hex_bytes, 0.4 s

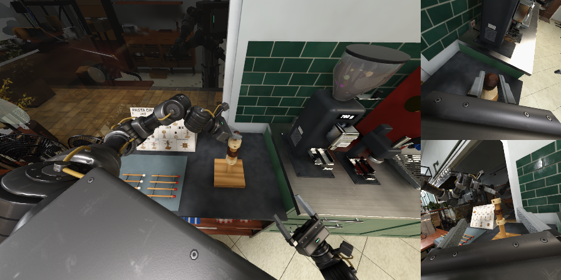R 267 518 145, -52 -24 82, 85 0 53, 110. L 117 445 427, 80 57 20, 25 0 -97, 28. Base. Camera 1610, 0 75 66, 100 0 0

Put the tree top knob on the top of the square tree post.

8008008008008008000007F38007FF800800800FFE800800800
